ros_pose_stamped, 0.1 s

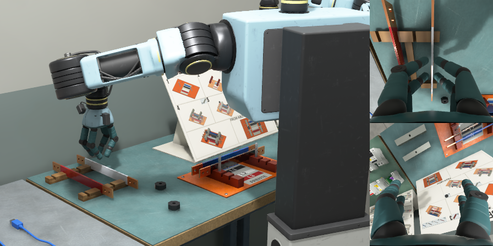R 519 -179 1139, 0 0 -100, 0 100 0, 112, tips 19 -66 131, 19 66 131, -19 66 131, -19 -66 131. L 439 384 922, 0 0 -100, 41 -91 0, 9, tips 19 12 131, 19 -13 131, -19 -12 131, -19 13 131. Base. Camera -1163 702 1511, 90 -32 -30, -34 -94 0
right_pose: {position: {x: 0.5192, y: -0.1787, z: 1.1389}, orientation: {x: 0.000, y: -1.000, z: 0.001, w: 0.001}}
right_gripper: {position: 0.1117}
right_thumb: {thumb_x: 0.0186, thumb_y: -0.0659, thumb_z: 0.1311}
right_index: {index_x: 0.0186, index_y: 0.0657, index_z: 0.1312}
right_middle: {middle_x: -0.0186, middle_y: 0.0657, middle_z: 0.1312}
right_ring: {ring_x: -0.0186, ring_y: -0.0657, ring_z: 0.1312}
left_pose: {position: {x: 0.4394, y: 0.3838, z: 0.9219}, orientation: {x: 0.978, y: 0.208, z: -0.002, w: 0.000}}
left_gripper: {position: 0.0087}
left_thumb: {thumb_x: 0.0186, thumb_y: 0.0123, thumb_z: 0.1306}
left_index: {index_x: 0.0186, index_y: -0.0126, index_z: 0.1311}
left_middle: {middle_x: -0.0186, middle_y: -0.0125, middle_z: 0.1309}
left_ring: {ring_x: -0.0186, ring_y: 0.0128, ring_z: 0.1309}
base: {forward: 0.0000, left: 0.0000, turn_left: 0.000}

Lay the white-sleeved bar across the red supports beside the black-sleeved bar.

right_pose: {position: {x: 0.5190, y: -0.1786, z: 1.1390}, orientation: {x: 0.000, y: -1.000, z: 0.000, w: 0.000}}
left_pose: {position: {x: 0.4395, y: 0.3837, z: 0.9196}, orientation: {x: 0.978, y: 0.207, z: 0.000, w: -0.001}}
left_gripper: {position: 0.0088}
left_thumb: {thumb_x: 0.0186, thumb_y: 0.0122, thumb_z: 0.1307}
left_index: {index_x: 0.0186, index_y: -0.0123, index_z: 0.1313}
left_middle: {middle_x: -0.0186, middle_y: -0.0121, middle_z: 0.1308}
left_ring: {ring_x: -0.0186, ring_y: 0.0129, ring_z: 0.1308}
base: {forward: -0.0001, left: -0.0003, turn_left: 0.000}
